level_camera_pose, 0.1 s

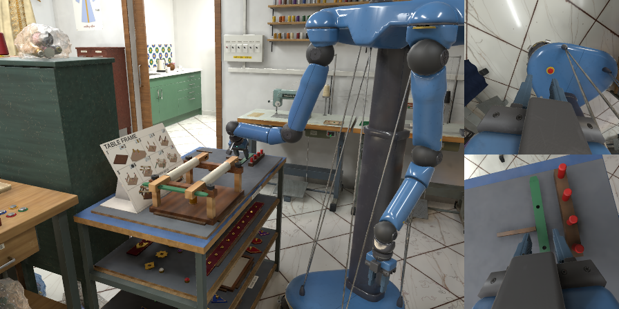R 56 603 1869, 23 82 53, 92 0 -39, 45. L 541 869 1119, 0 100 0, -60 0 80, 38. Base. Camera 1436, 0 30 95, 100 0 0
R514651717523582553592500461045 L635717530500600500440500580038 B500500500

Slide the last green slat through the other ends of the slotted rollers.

R514655717523582553592500461045
